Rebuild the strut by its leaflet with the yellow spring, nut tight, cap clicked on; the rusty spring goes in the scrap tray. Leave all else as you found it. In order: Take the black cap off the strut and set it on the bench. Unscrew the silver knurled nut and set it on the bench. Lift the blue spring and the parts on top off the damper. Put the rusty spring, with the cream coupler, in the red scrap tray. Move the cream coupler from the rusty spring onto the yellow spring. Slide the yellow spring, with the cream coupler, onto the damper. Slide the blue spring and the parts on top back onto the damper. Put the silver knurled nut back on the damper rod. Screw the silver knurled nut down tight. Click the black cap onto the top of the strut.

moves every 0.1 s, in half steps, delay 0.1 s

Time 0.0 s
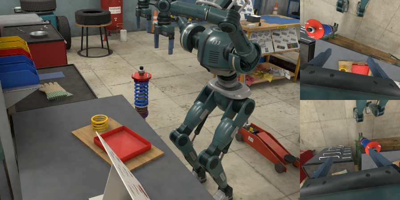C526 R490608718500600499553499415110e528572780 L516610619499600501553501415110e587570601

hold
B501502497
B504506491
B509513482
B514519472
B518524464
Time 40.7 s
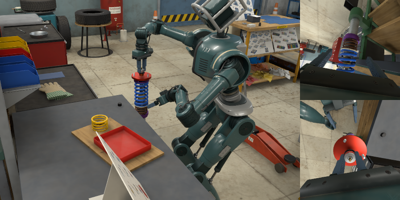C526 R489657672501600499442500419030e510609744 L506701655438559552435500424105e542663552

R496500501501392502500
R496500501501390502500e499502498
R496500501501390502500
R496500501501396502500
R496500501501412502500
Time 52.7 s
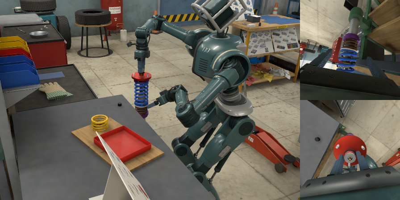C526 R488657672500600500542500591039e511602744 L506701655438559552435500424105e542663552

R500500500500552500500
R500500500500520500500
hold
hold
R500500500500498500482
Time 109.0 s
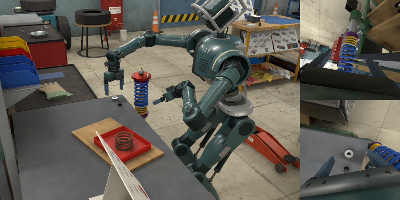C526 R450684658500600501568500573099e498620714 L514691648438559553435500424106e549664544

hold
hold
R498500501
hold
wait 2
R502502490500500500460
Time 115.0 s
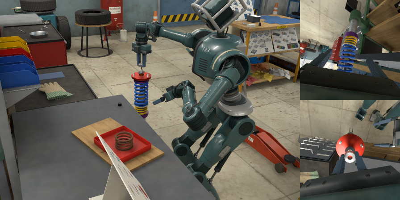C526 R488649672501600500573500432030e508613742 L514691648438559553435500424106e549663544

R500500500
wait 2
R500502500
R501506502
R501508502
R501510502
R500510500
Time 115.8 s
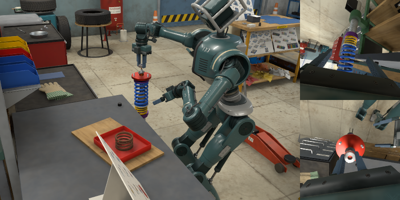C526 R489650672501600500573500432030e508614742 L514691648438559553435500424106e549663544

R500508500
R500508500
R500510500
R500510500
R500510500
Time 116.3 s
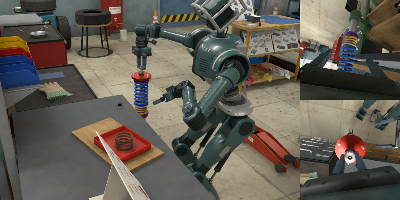C526 R489653672501600500573500432030e508615742 L514691648438559553435500424106e549663544

R500506500
R499504498
R497502497
R497500497
R499500498
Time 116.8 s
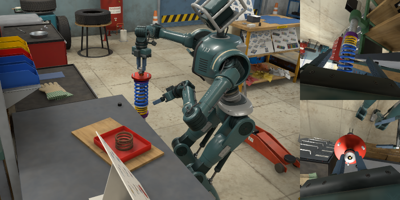C526 R488655672501600500573500432030e508616742 L514691648438559553435500424106e549663544

R500502500
R500506500
R500508500
R500508500
R500508500
R500508500
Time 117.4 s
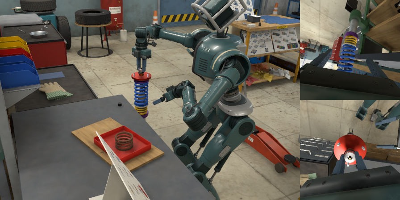C526 R488656672501600500573500432030e508616742 L514691648438559553435500424106e549663544

hold
hold
R500506500500528500500e503492503
R500508500498558501500
R500508500498582501500
R500508500498600501500
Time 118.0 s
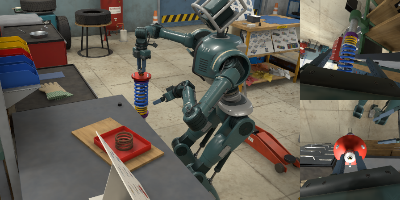C526 R489656672501600500557500418030e508615743 L514691648438559553435500424106e549663544

R500506500498608501500
R500506500498610501500e503494503
R500506500498610501500
R499506498498610501500
R499506498498610501500e504490505
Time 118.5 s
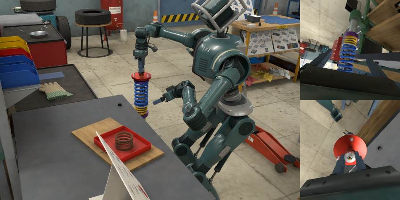C526 R489656672501600500462500407030e508614743 L514691648438558553435500424106e549663544

R499506498498610501500
R499506498500612503500
R499506498500612503500
R499506498500610503500e504490505
R497506500500610503500
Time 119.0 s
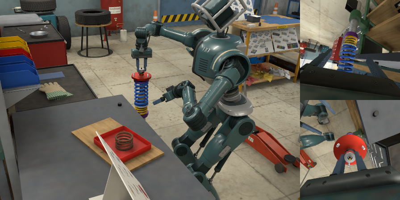C526 R489656672501600500400501497030e509611744 L514691648438559553435500424106e549663544

R497504500500610503500
R497504500500610503500
R497504500500610503500e503486500
R497504500500612503500
R497504500501612504500
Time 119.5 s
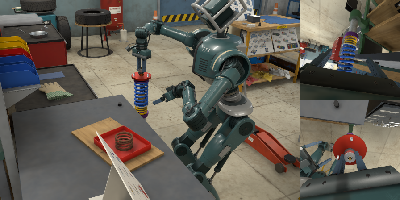C526 R489657672501600500438501578030e510609744 L514691648438558553435500424106e549663544

R497504500501610504500
R497504500500610503500e503486497
R496504501501610502500
R496504501501610502500
R497502503500610503500
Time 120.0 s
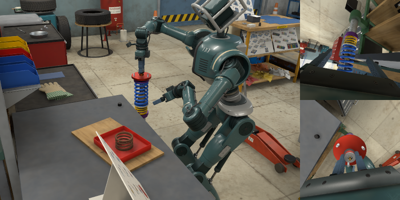C526 R489657672501600500537500593030e510606744 L514691648438558553435500424106e549663544

R497502503501612502500
R497502503501608502500e504482499
R497502503501592502500
R497502503501570502500
R497502503501540502500
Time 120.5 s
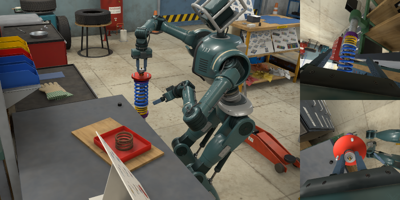C526 R489657672501600500598499521030e511603743 L514691648438558553435500424106e549663544

hold
R497502503501504502500
hold
hold
R500500500500500500500
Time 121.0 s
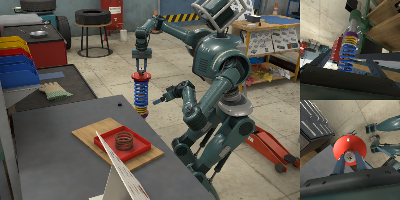C526 R489657672501600500600499504030e511602743 L514691648438559553435500424106e549663544

hold
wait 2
R500500500500500500510
R500500500500500500509
hold
hold
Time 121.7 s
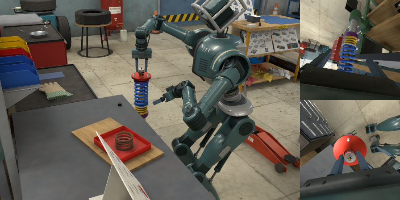C526 R489657672501600500600499504039e511602743 L514691648438559553435500424106e549663544

R500500500500498500500
R498500501501478502500
R498500501501452502500
R500500500500424500500
R500500500502402499500
R500502500502394499500
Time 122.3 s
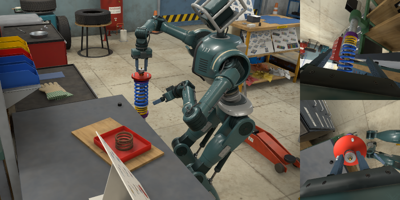C526 R488657672500600500589500546039e510604743 L514691648438559553435500424106e549663544

R500502500500392500500
R500500500500390500500e500506503
R500498500500390500500
R499500498500392500500
R498502501500392500500
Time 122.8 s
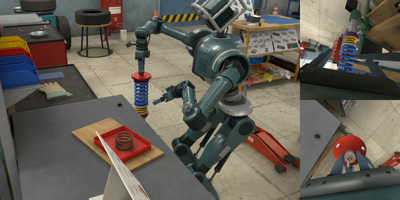C526 R488657672500600500515500599039e510607744 L514691648438559553435500424106e549663544

R500500500503390500500
R500500500503390500500
R500500500500392500500e500504500
R500500500499392498500
R500500500502392499500
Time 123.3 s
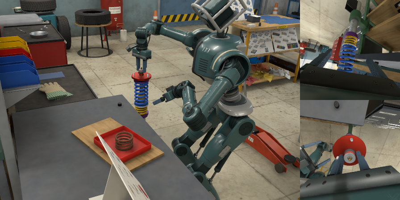C526 R488657672499600500422500563039e509610744 L514691648438559553435500424106e549663544

R500500500502390499500
R500500500500390500500
R500500500500392500500
R500500500502392499500e499502498
R500500500502390499500
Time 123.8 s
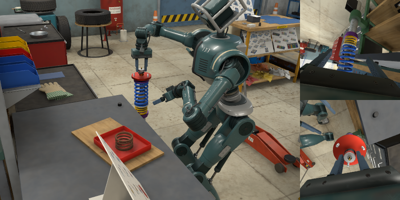C526 R488657672500600499406500465039e509613744 L514691648438559553435500424106e549663544

R502500499500390500500
R500500500500392500500
R500500500502392499500
R500500500502390499500
R500500500500390500500e500500500
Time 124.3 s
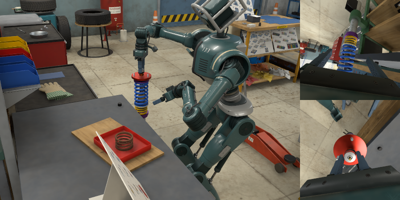C526 R488657672501600500483500401039e508615743 L514691648438559553435500424106e549663544

R500500500500392500500
R500500500500406500500
R500502500502426499500
R500500500501456502500
hold
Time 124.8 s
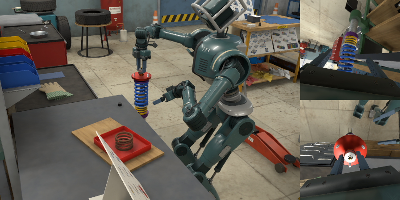C526 R488657672501600500568499427039e508616743 L514691648438559553435500424106e549663544

R500500500500498500500
hold
R500500500500500500482
hold
hold
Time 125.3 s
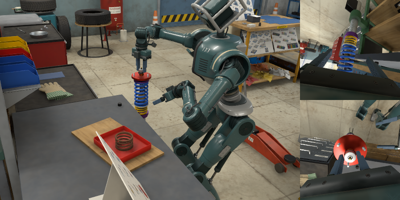C526 R488657672500600500573500432037e508616743 L514691648438559553435500424106e549663544

hold
R498500501500502500500
R498500501500524500500
R498500501500550500500
R500500500500576500500
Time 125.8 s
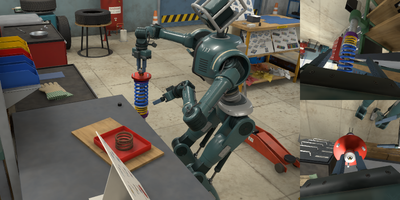C526 R488657672500600500568500427030e508616743 L514691648438559553435500424106e549663544

R500500500500598500500
R500500500498608501500e504488505
R500500500498608501500
R500500500498610501500
R500500500498610501500
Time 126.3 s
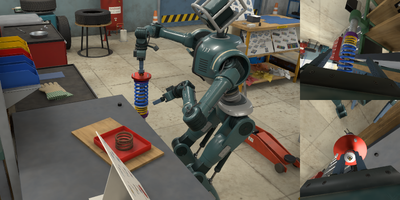C526 R488657672501600500486500401030e508615743 L514691648438559553435500424106e549663544

R500500500498608501500e504490505
R499500498498608501500
R499500498498610501500
R499500498498610504500
R499500498498610504500e504484502
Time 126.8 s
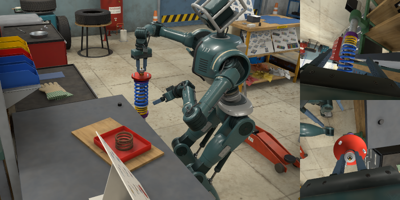C526 R489657672501600500404501473030e509612743 L514691648438559553435500424106e549663544

R499500498500608503500
R497500500500608503500
R497500500498610504500
R497500500500610503500
R497500500500610503500e503488500
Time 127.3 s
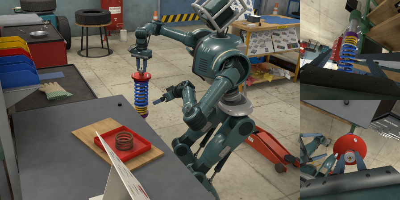C526 R489657672501600500421501561030e509610744 L514691648438559553435500424106e549663544

R497500500501610504500
R497500500501608504500
R497500500500608503500e503484497
R497500500501610502500
R496500501501610502500
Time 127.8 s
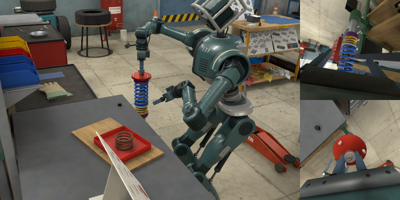C526 R489657672500600500513500599030e510607744 L514691648438559553435500424106e549663544

R496500501501610502500
R497500503501610502500
R497500503501608502500e504484499
R498500501501594502500
R498500501501574502500
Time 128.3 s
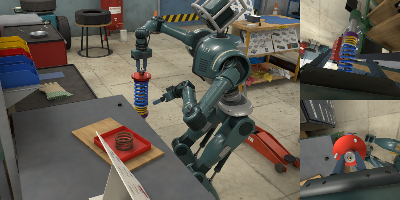C526 R489657672501600500592499539030e511604743 L514691648438559553435500424106e549663544

R498500501501544502500
R498500501501516502500
hold
hold
hold
hold
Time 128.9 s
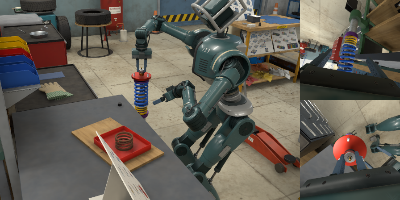C526 R489657672501600500600499503030e511603743 L514691648438559553435500424106e549663544

hold
hold
hold
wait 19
R498500501501500502510
R498500501501500502509
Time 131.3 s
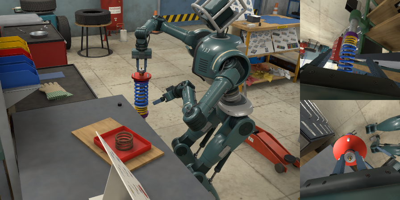C526 R489657672501600500600499504030e511603743 L514691648438559553435500424106e549663544

hold
hold
R500500500500496500500
R500500500500476500500
R500500500500450500500
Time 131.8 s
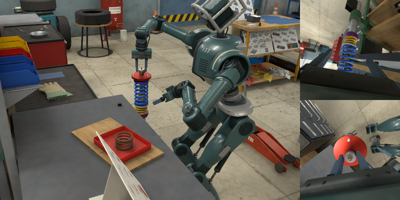C526 R488657672500600500600500505039e511603743 L514691648438559553435500424106e549663544

R500500500500420500500
R500500500502400499500
R500502500502394499500e497506500
R500500500500392500500
R500500500500392500500
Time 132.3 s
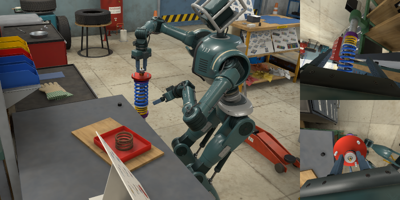C526 R488657672500600500569500573039e510605743 L514691648438559553435500424106e549663544

R500500500502390499500
R499500498500390500500
R500500500500392500500
R501500502501392502500e500504500
R500500500500390500500
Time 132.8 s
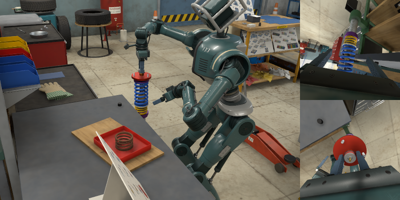C526 R488657672500600500472500596039e510609744 L514691648438559553435500424106e549663544

R499500498502390499500
R500500500502392499500
R500500500500392500500
R500500500500392500500e500502500
R500500500502390499500
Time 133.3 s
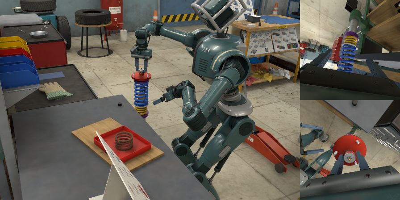C526 R488657672500600499403500524039e509612744 L514691648438559553435500424106e549663544

R502500499502390499500
R500500500500392500500
R500500500500392500500
R500500500502390499500
R500502500502390499500
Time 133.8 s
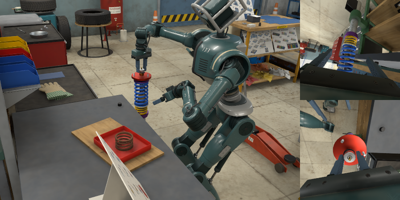C526 R488657672500600499430499428039e509614744 L514691648438559553435500424106e549663544

R500500500500392500500e500500500
R500500500500392500500
R500500500502390499500
R500500500502392499500
R500500500500408500500
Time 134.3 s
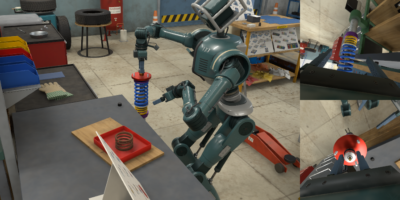C526 R488657672501600500527500404039e508615743 L514691648438559553435500424106e549663544

R500500500501430502500
R500500500501460502500
R500500500500486500500
hold
hold
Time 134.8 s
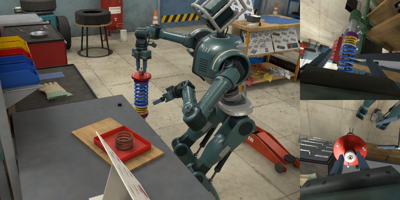C526 R488657672500600500573500432039e508617743 L514691648438559553435500424106e549663544

R500500500500500500482
hold
hold
hold
R500500500500504500500
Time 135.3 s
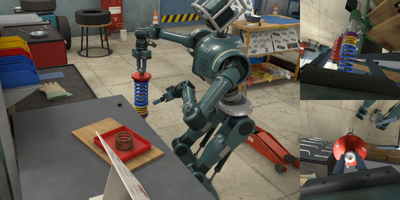C526 R489657672501600500573500432030e508617743 L514691648438559553435500424106e549663544

R500500500500528500500
R500500500500556500500
R500500500500582500500e503488503
R500500500500600500500
R500500500498608501500
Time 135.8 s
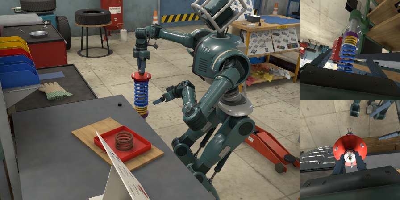C526 R488657672501600500542500409030e508616743 L514691648438559553435500424106e549663544

R500500500498610501500
R500500500498610501500
R500500500498608501500e504490505
R499500498498608501500
R499500498500610503500
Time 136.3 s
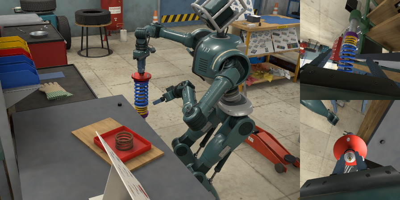C526 R488657672501600500443500418030e508614743 L514691648438559553435500424106e549663544

R499500498500610503500e504488505
R499500498500608503500
R499500498500608503500
R499500498498610504500
R499500498500610503500e503486500
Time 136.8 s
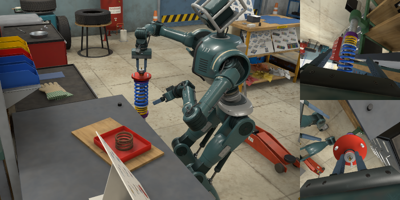C526 R489657672501600500400501508030e509612744 L514691648438559553435500424106e549663544

R499500498500608503500
R499500498500608503500
R497500500500610503500
R497500500501610504500
R497500500501610504500e502484496
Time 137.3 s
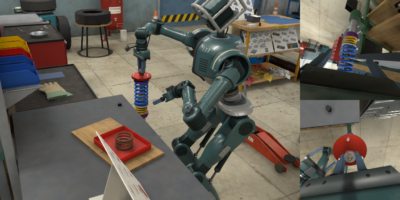C526 R489657672501600499457501590030e510609744 L514691648438559553435500424106e549663544

R497500500500610503500
R497500500501606502500
R497500500501594502500
R497500500501576502500
R498500501501546502500
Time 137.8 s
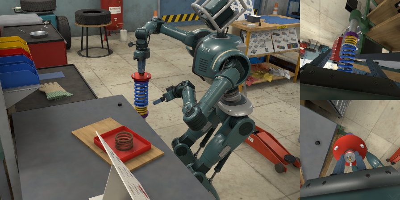C526 R489657672501600500558500582030e510607744 L514691648438559553435500424106e549663544

hold
hold
R498500501501500502510
R498500501501500502509
hold
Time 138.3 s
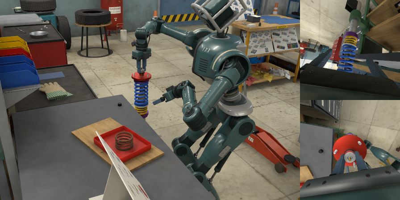C526 R489657672500600500568500573035e510606744 L514691648438559553435500424106e549663544

hold
R500500500500496500500
R500500500500472500500e502494499
R500500500500444500500
R502500499500418500500
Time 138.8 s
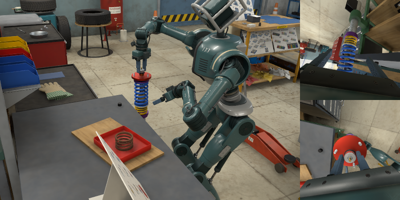C526 R488657672500600500561500579039e510606744 L514691648438559553435500424106e549663544

R500500500502400499500
R499500498502392499500
R500502500500392500500
R500500500500392500500
R500500500500390500500e499504498
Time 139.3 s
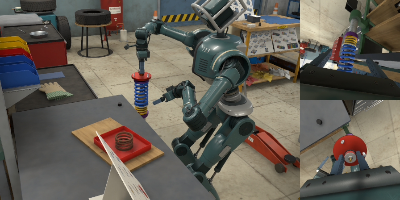C526 R488657672500600500474500597039e510609744 L514691648438559553435500424106e549663544

R499500498500390500500
R500500500500392500500
R501500502502392499500
R500500500503392500500
R500500500500390500500
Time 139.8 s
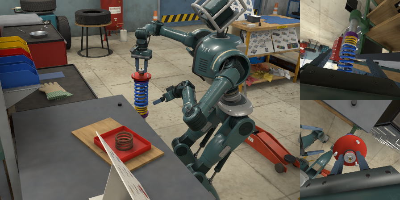C526 R489657672500600500404500526039e509611744 L514691648438559553435500424106e549663544

R500500500500390500500e500504500
R500500500502392499500
R502500499502392499500
R500500500500390500500
R500500500500390500500
